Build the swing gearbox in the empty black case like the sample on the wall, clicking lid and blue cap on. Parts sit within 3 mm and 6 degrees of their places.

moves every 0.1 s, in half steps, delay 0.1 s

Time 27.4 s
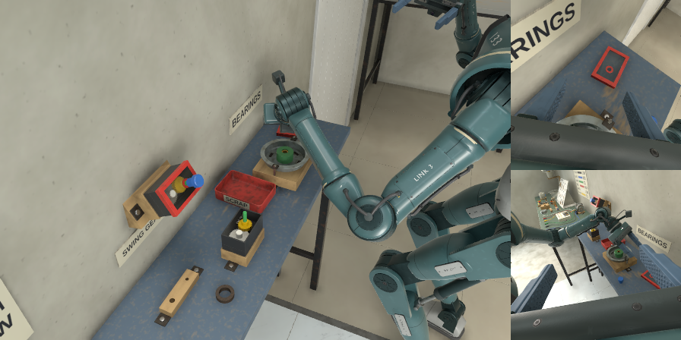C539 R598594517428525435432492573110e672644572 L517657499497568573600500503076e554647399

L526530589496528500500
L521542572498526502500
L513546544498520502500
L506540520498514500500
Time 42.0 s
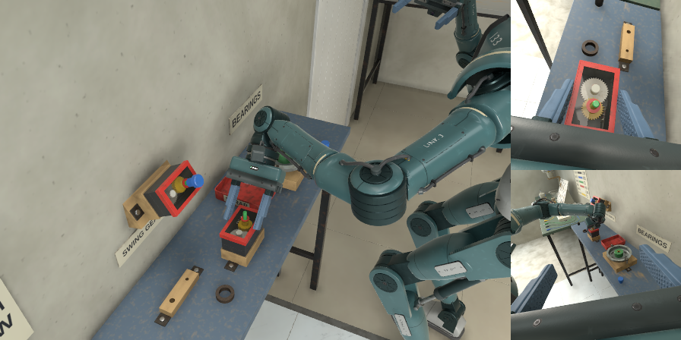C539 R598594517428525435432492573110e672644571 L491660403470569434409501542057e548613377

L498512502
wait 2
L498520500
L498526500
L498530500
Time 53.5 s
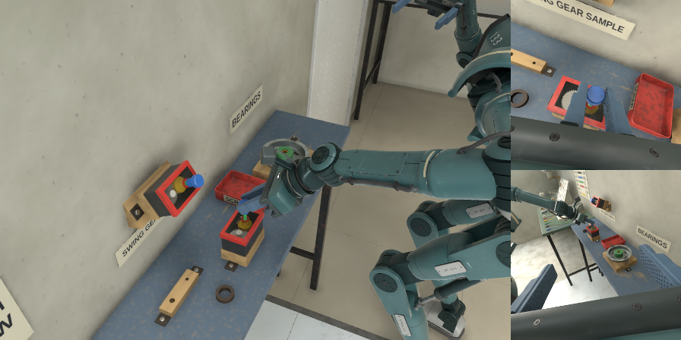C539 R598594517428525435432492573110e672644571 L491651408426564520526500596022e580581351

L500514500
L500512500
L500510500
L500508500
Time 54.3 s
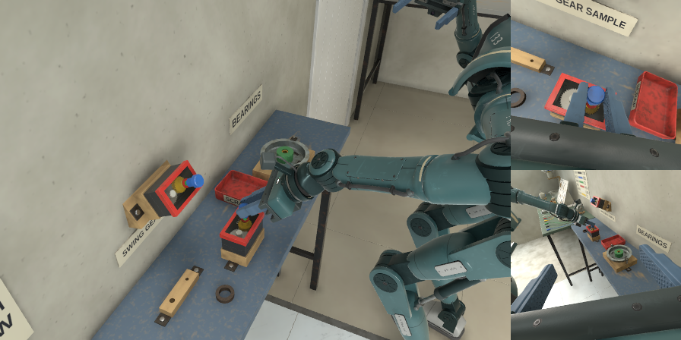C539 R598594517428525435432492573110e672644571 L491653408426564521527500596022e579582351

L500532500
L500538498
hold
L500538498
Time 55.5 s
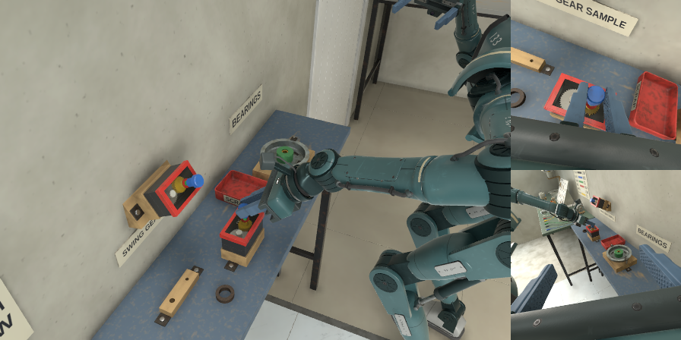C539 R598594517428525435432492573110e672644571 L491653408426564520526500596022e579583351

hold
hold
L502502500
L502504500500500500510
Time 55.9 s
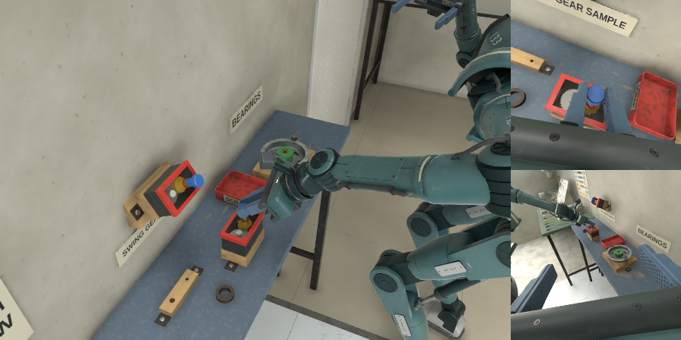C539 R598594517428525435432492573110e672644571 L491653408426564521526500596022e580582351

L502506500500500500509
hold
hold
L500500500
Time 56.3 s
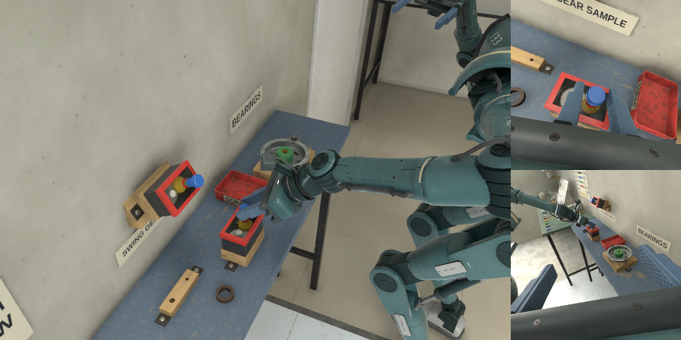C539 R598594517428525435432492573110e672644571 L491654408426564521526500596031e580583351

hold
hold
L500484500
L500466500
L504448498
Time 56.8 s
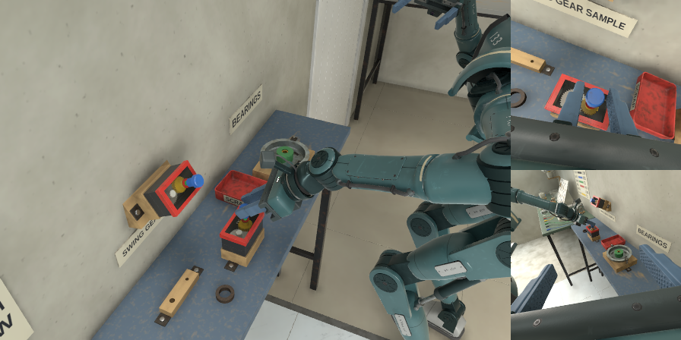C539 R598594517428525435432492573110e672644571 L491651408426564521526500596031e580582351

L508436498500500498529e524452504
L514434496
L520440496
L520456494
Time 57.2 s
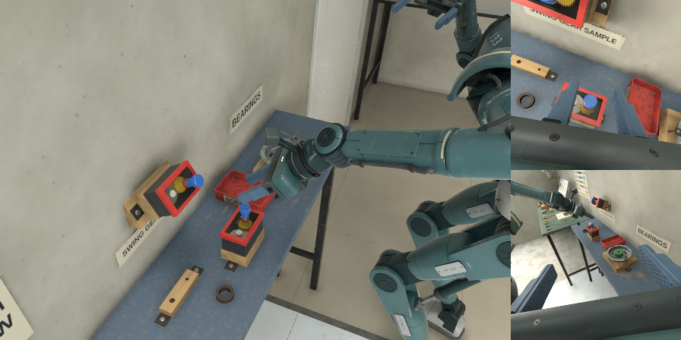C539 R598594517428525435432492573110e672644571 L494636407426564520526499597054e587571351

L514472496
L506486498
hold
hold
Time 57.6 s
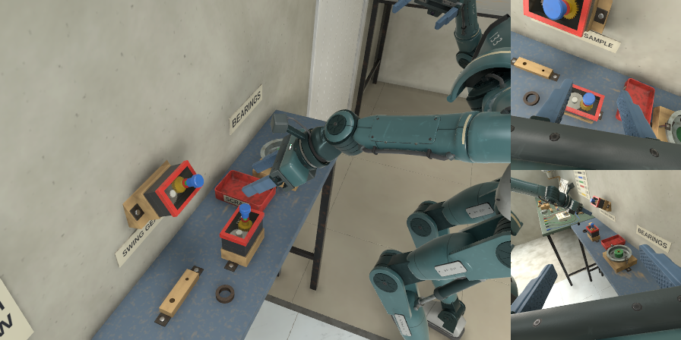C539 R598594517428525435432492573110e672644571 L496632407426564521526499597060e590568352

hold
hold
hold
hold
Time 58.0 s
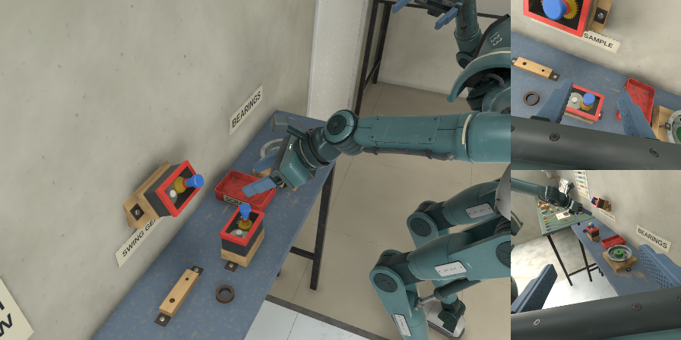C539 R598594517428525435432492573110e672644571 L496632407426564521526499596060e590568352

hold
hold
hold
hold
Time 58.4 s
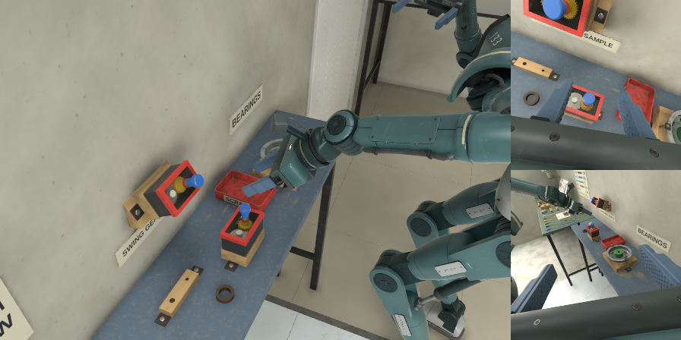C539 R598594517428525435432492573110e672644571 L496632407426564521526499596060e590568352

done
